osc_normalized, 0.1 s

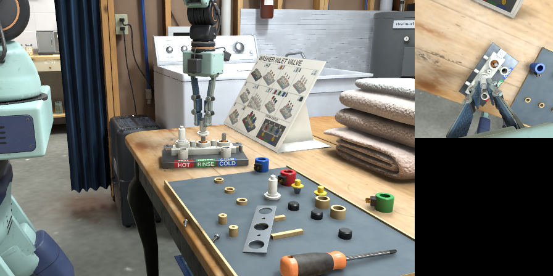R 477 305 879, -1 1 -100, 63 -77 -1, 18. Camera 160 -765 1112, 28 93 -25, 96 -29 0

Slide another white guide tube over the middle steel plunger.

[0.000, -0.002, -0.016, 0.000, 0.000, 0.000, 0.79]
